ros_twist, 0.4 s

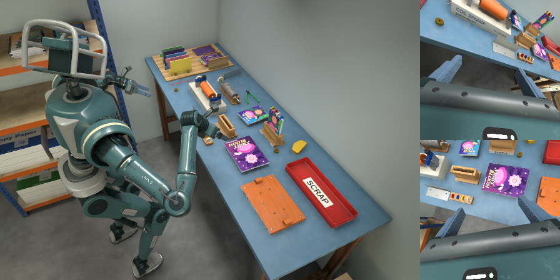R 460 -276 1057, 63 17 -76, 26 -97 0, 110. L 396 278 959, 77 -41 -49, -27 -91 32, 110. Base. Camera -55 -1001 1898, 40 59 -71, 83 -56 0

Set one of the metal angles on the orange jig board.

right_twist: {linear: {x: 0.000, y: 0.000, z: 0.000}, angular: {x: 0.00, y: 0.00, z: 0.00}}
right_gripper: {position: 0.110}
left_twist: {linear: {x: 0.000, y: 0.000, z: 0.000}, angular: {x: 0.00, y: 0.00, z: 0.00}}
left_gripper: {position: 0.110}
cmd_vel: {linear: {x: 0.053, y: -0.158}, angular: {z: 0.289}}
